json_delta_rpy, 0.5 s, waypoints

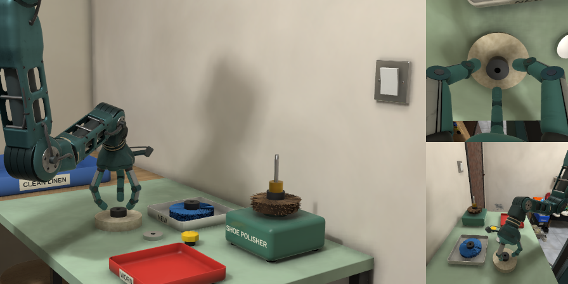R 258 344 62, 3 7 -100, -13 -99 -7, 57, tips 0 -37 153, 31 18 152, -32 18 152. Base. Camera 305 -1165 479, 13 98 -17, 99 -13 1

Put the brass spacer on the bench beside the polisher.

{"arm": {"position": {"x": 16.2, "y": -9.5, "z": 119.5}, "rotation": {"roll": 25.6, "pitch": -12.5, "yaw": -3.4}, "grip": 0.39, "thumb": {"thumb_x": 0.0, "thumb_y": 1.1, "thumb_z": -0.1}, "index": {"index_x": -1.0, "index_y": -1.0, "index_z": 0.0}, "middle": {"middle_x": -0.6, "middle_y": 0.2, "middle_z": -0.1}}}
